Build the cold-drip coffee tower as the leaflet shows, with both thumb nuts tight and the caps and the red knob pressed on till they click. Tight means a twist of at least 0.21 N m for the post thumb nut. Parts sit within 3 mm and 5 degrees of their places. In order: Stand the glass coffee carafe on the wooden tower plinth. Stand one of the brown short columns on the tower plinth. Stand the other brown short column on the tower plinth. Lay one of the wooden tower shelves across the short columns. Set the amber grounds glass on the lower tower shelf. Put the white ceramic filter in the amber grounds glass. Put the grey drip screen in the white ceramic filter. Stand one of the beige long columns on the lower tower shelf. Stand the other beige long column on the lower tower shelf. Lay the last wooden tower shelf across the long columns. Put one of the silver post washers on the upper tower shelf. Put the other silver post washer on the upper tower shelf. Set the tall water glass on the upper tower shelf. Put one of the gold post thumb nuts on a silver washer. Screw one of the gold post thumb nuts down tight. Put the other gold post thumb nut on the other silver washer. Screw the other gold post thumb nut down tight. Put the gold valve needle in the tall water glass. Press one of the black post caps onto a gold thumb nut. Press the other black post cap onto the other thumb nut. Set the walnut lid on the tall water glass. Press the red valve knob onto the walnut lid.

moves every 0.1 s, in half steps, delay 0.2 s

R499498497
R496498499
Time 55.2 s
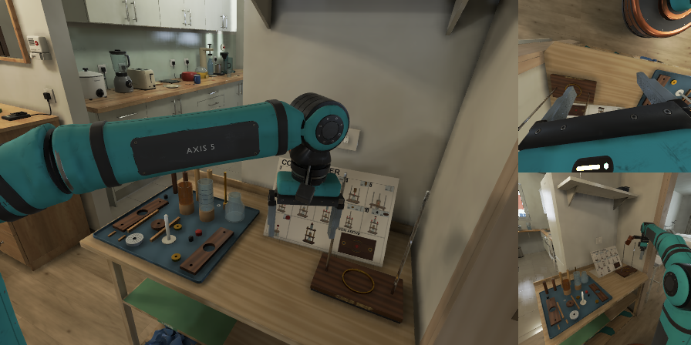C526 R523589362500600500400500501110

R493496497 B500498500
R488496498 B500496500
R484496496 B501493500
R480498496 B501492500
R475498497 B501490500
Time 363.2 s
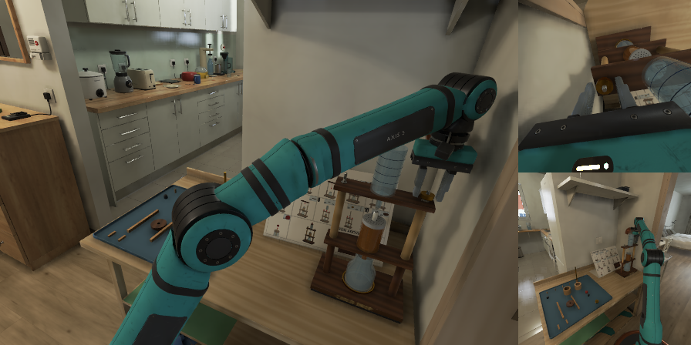C526 R600580390500600500403500523038

R497496497500438500500
R497496497500476500500
hold
hold
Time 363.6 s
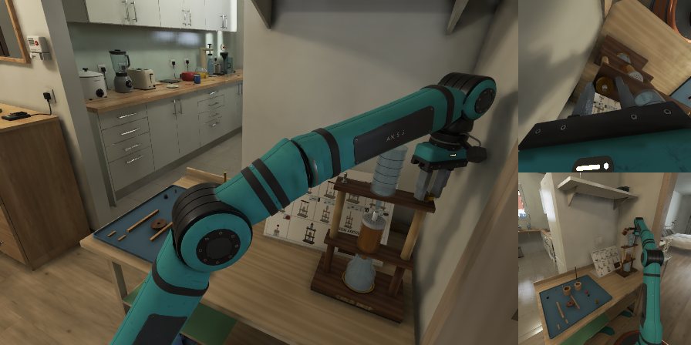C526 R600580390500600500405500467038

R499498497500502500481
hold
R497498497500500500500
hold
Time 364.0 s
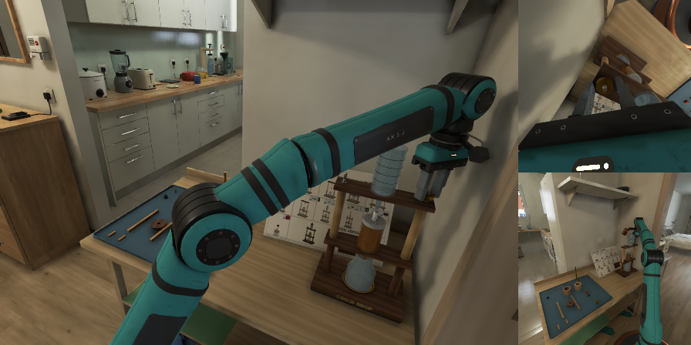C526 R600580390500600500406500467027

R497498497500506500500
R498498499500544500500
R498498499500586500500
R498498499500616500500
R497496497500618500500
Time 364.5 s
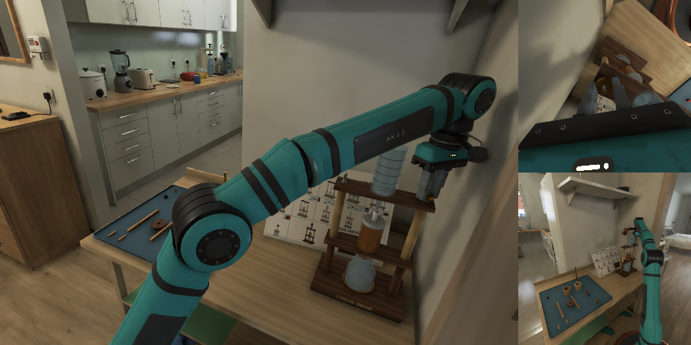C526 R600580390500600500402500480027

R497496497500584500500
hold
R497496497500512500500
hold
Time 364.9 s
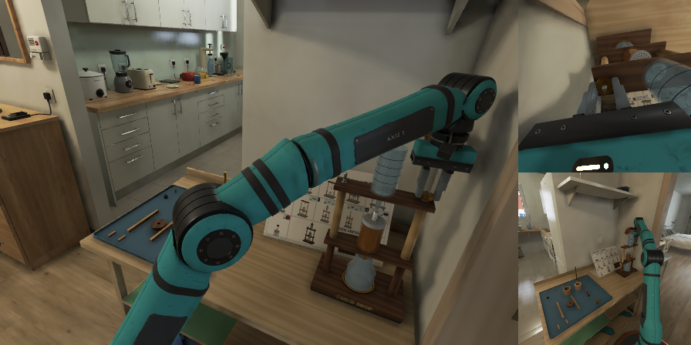C526 R600580390500600500409500541027

hold
R496496499500500500511
hold
hold
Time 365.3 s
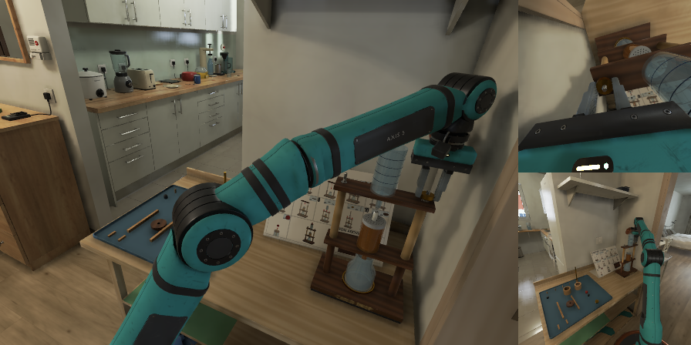C526 R600580390500600500410500543027

R499498497
R499498497500492500500
R499498497500456500500
R497496497500414500500
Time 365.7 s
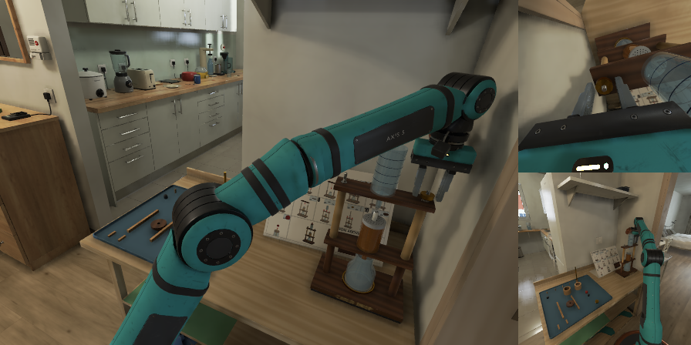C526 R600580390500600500410500543038

R496496499500384500500
R497496497502382501500
R498498499502416501500
R499498497
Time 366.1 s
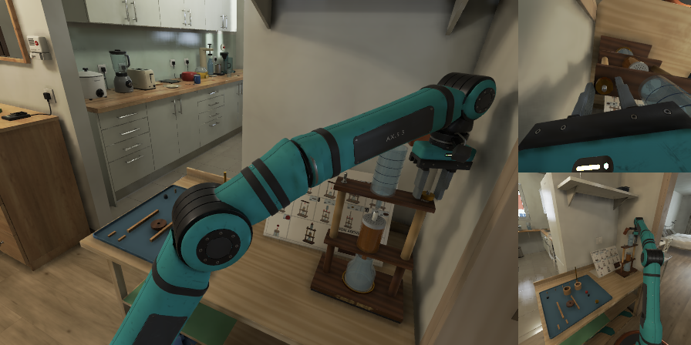C526 R600580390500600500401500485038

R499498497500488500500
hold
hold
R496496499500502500481
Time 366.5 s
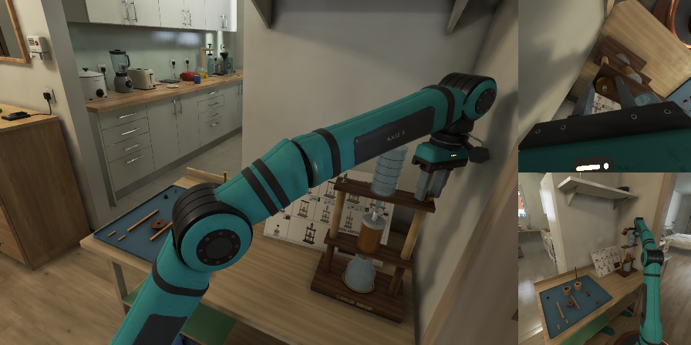C526 R600580390500600500406500466038

hold
hold
hold
R498496499500506500500
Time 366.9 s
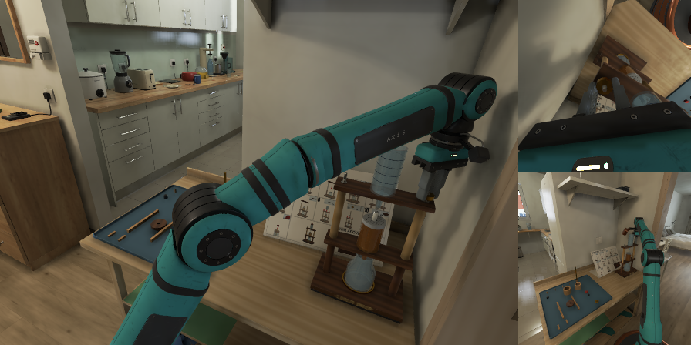C526 R600580390500600500406500467027

R498496499500542500500
R498496499500584500500
R498496499500618500500
R498496499500620500500
R498496499500586500500
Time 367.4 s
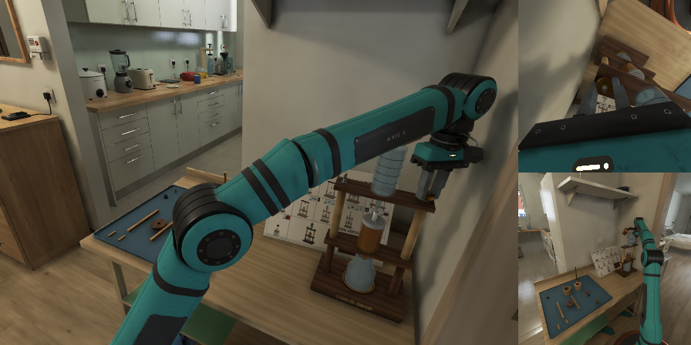C526 R600580390500600500400500497027

hold
hold
hold
hold
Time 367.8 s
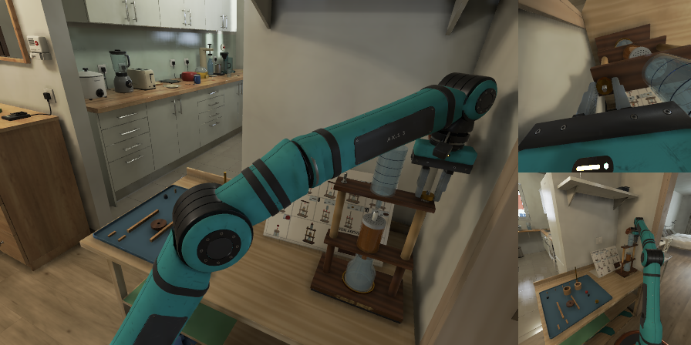C526 R600580390500600500410500543027

R497496497
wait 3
R498496499500500500511
hold
hold
R497498497
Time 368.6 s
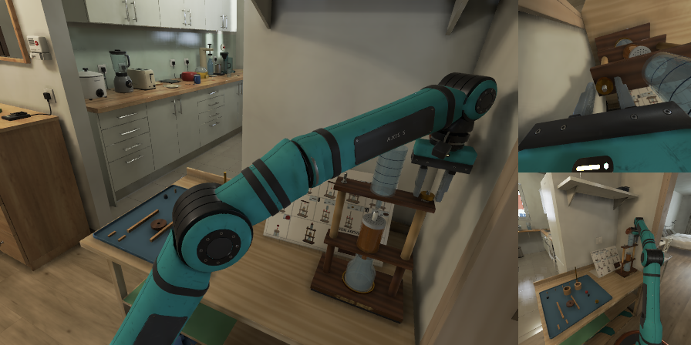C526 R600580390500600500410500543038

R497498497500484500500
R497498497500444500500
R499496497500404500500
R498496499500380500500
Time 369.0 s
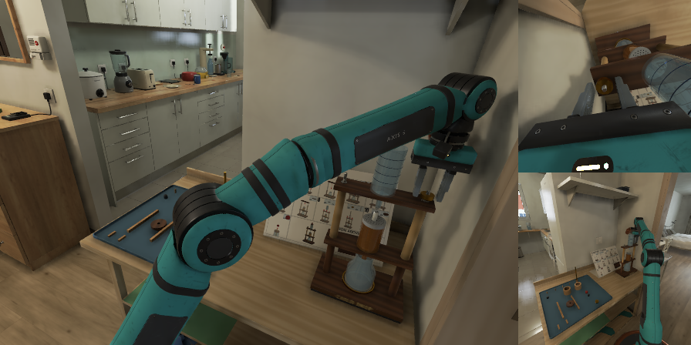C526 R600580390500600500406500533038

R496496499500390500500
R496498499502428501500
hold
hold
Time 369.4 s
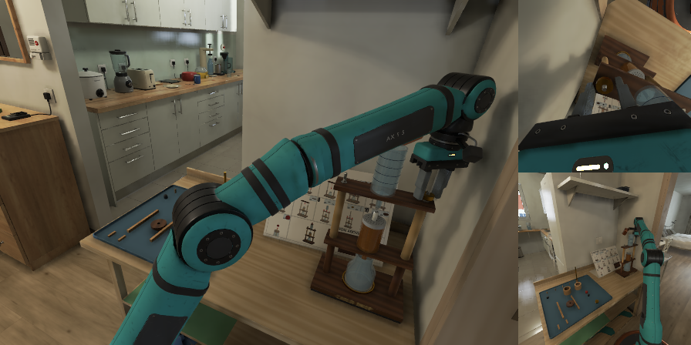C526 R600580390500600500405500470038

R499498497500500500500
R499496497500500500481
hold
hold
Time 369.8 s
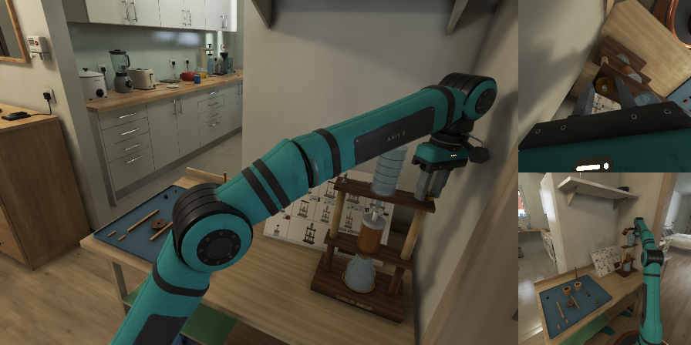C526 R600581390500600500406500467032

hold
R497496497500504500500
R497496497500536500500
R497496497500578500500
R497496497500612500500
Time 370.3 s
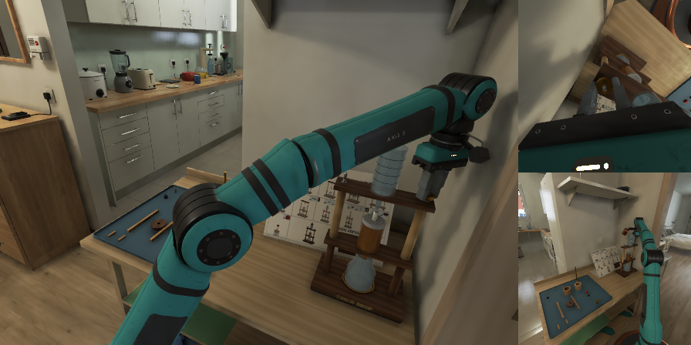C526 R600580390500600500404500471027

R497496497500622500500
R497496497500592500500
R497496497500550500500
hold
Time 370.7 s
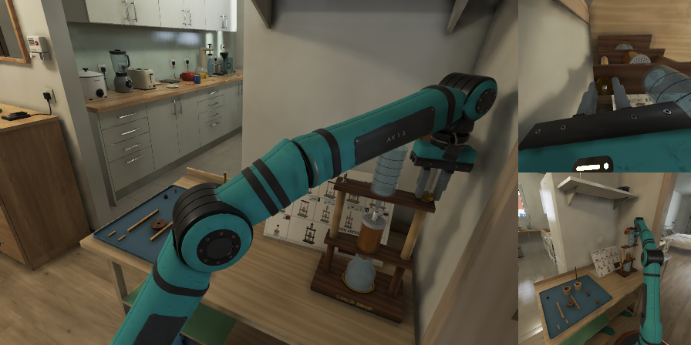C526 R600581390500600500407500537027

hold
hold
R497496497500500500511
hold
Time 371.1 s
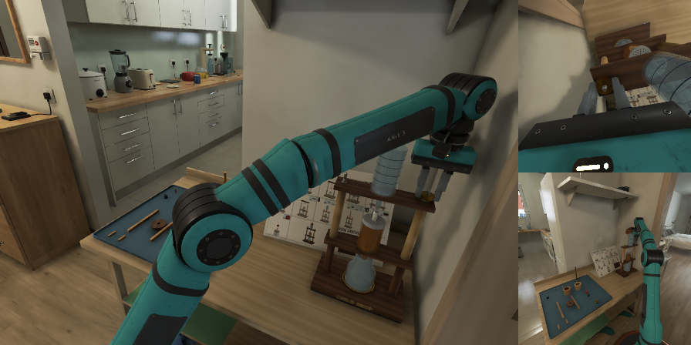C526 R600581390500600500410500543027

hold
R498498499
R498498499500484500500
R498498499500444500500
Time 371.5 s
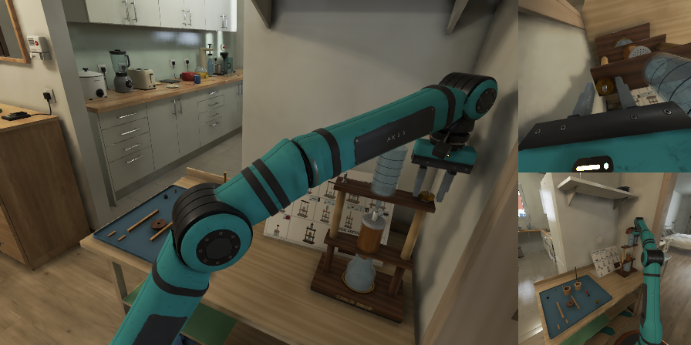C526 R600580390500600500410500543038

R498496499500404500500
R497496497500378500500
R497496497500388500500
R497498497500428500500
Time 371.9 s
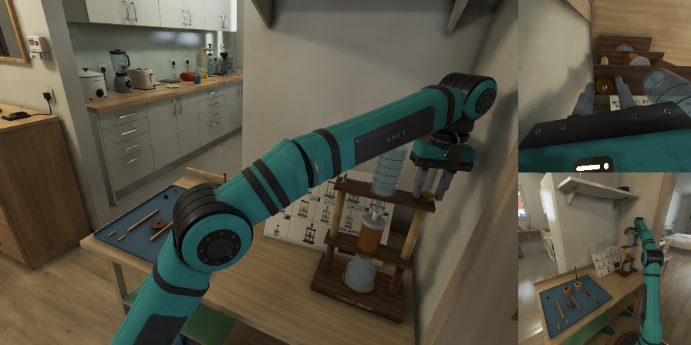C526 R600580390500600500400500498038

hold
hold
hold
R499496497500500500481
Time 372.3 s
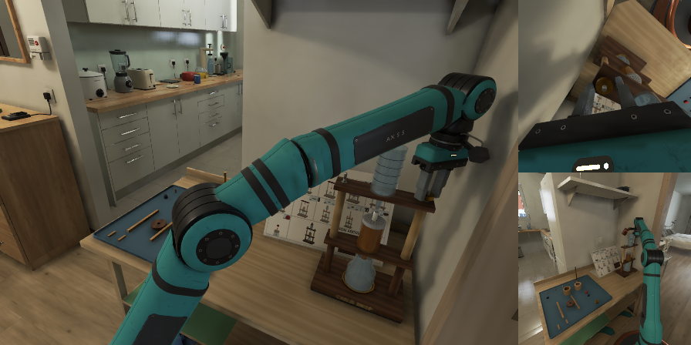C526 R600581390500600500406500467038

hold
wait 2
R497496497500504500500
R497496497500536500500
R497496497501578498500
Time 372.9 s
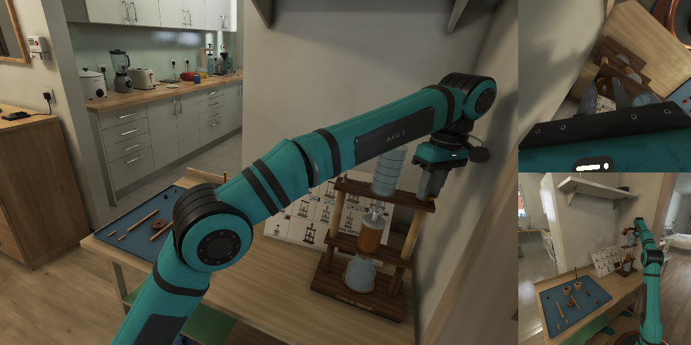C526 R600580390500600500406500467027

R497496497501612498500
R497496497500622500500
R497496497500592500500
R497496497500550500500
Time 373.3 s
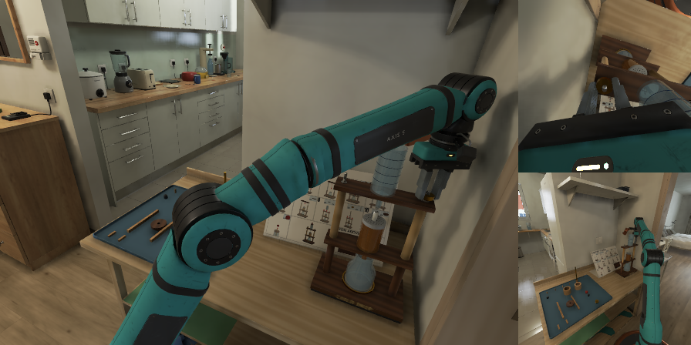C526 R600581390500600500401500513027

hold
hold
hold
R496496499500500500511
